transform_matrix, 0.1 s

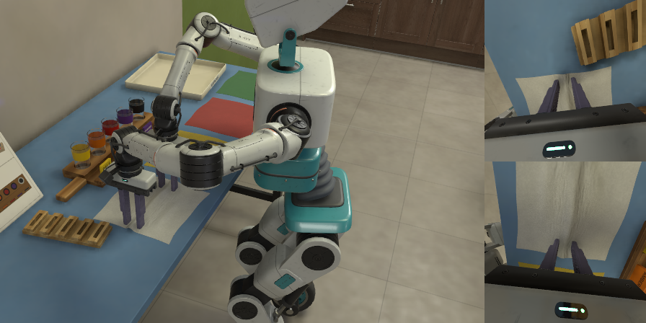R 388 110 13, 0 0 -100, 96 -30 0, 31. L 445 291 13, 0 0 -100, 96 -29 0, 30. Base. Camera 92 1388 961, 5 -83 -55, -100 -9 4
right matrix: 0.295 0.955 0.000 0.388 0.955 -0.295 0.001 0.110 0.001 0.000 -1.000 0.013; gripper: 0.031
left matrix: 0.291 0.957 0.000 0.445 0.957 -0.291 0.005 0.291 0.005 -0.002 -1.000 0.013; gripper: 0.030
base: 0.000 0.000 0.000

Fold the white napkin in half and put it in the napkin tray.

right matrix: 0.293 0.956 0.000 0.389 0.956 -0.293 0.003 0.110 0.003 -0.001 -1.000 0.012
left matrix: 0.290 0.957 -0.003 0.445 0.957 -0.290 0.004 0.291 0.003 -0.004 -1.000 0.012; gripper: 0.033
